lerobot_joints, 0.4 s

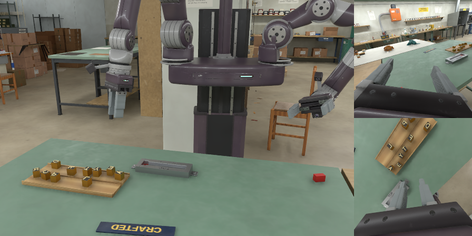R joints 28 12 38 110 -14 12 -145, 356 -358 1033, 12 -12 -99, -76 -65 -1, 32. L joints 72 57 37 115 -103 -79 134, 304 245 1033, 82 -56 -7, -55 -77 -31, 94. Torso joints 839. Base. Camera 1263 -89 1312, -95 -8 -31, -8 100 0
{"right_j1.pos": 28.1, "right_j2.pos": 11.7, "right_j3.pos": 37.8, "right_j4.pos": 109.6, "right_j5.pos": -13.9, "right_j6.pos": 12.1, "right_j7.pos": -145.0, "right_grip.pos": 34, "left_j1.pos": 72.0, "left_j2.pos": 56.8, "left_j3.pos": 36.9, "left_j4.pos": 114.7, "left_j5.pos": -102.6, "left_j6.pos": -78.8, "left_j7.pos": 134.0, "left_grip.pos": 100, "t1.pos": 838.7, "forward.pos": 0.0, "left.pos": 0.0, "turn_left.pos": 0.0}

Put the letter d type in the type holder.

{"right_j1.pos": 35.7, "right_j2.pos": 25.3, "right_j3.pos": 31.1, "right_j4.pos": 96.2, "right_j5.pos": 2.1, "right_j6.pos": 27.5, "right_j7.pos": -136.1, "right_grip.pos": 34, "left_j1.pos": 71.9, "left_j2.pos": 56.8, "left_j3.pos": 36.9, "left_j4.pos": 114.7, "left_j5.pos": -102.6, "left_j6.pos": -78.8, "left_j7.pos": 134.0, "left_grip.pos": 100, "t1.pos": 838.6, "forward.pos": -0.1, "left.pos": 0.0, "turn_left.pos": 0.0}
